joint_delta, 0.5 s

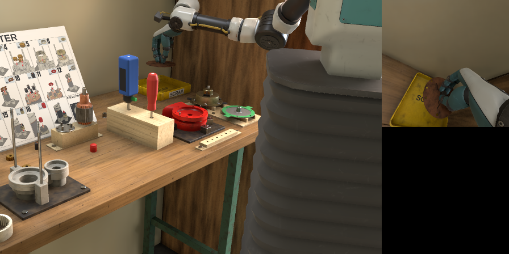R joints 18 42 72 18 -63 37, 480 -606 115, 0 0 -100, 72 -70 0, 6, tips 15 36 124, 24 56 125, 6 58 125, -10 42 56, -22 41 51. Torso joints 452. Base. Camera 229 1057 557, 7 -92 -38, -99 -11 7

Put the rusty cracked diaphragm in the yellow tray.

R475477465480559507494t501509497i499496499m501495498r500500501l501499501 B500500500
